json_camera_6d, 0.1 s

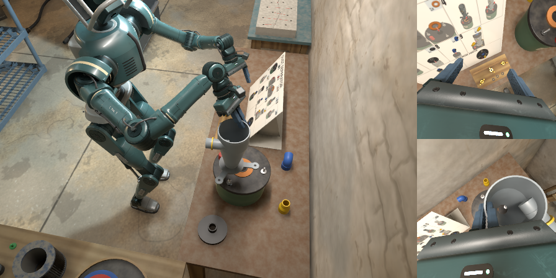R 116 -53 1045, 48 76 44, -56 65 -51, 6. L 146 -246 1402, 36 83 42, -75 53 -40, 100. Base. Camera 1198, -1 -62 -78
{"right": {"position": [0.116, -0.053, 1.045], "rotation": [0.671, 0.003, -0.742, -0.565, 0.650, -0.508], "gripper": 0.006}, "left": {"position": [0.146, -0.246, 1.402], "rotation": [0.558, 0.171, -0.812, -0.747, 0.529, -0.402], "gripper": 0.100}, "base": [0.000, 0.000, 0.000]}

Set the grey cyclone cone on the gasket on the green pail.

{"right": {"position": [0.144, -0.051, 1.072], "rotation": [0.626, 0.048, -0.778, -0.641, 0.599, -0.480], "gripper": 0.000}, "left": {"position": [0.146, -0.246, 1.402], "rotation": [0.558, 0.170, -0.812, -0.748, 0.528, -0.403], "gripper": 0.100}, "base": [0.000, 0.000, 0.000]}
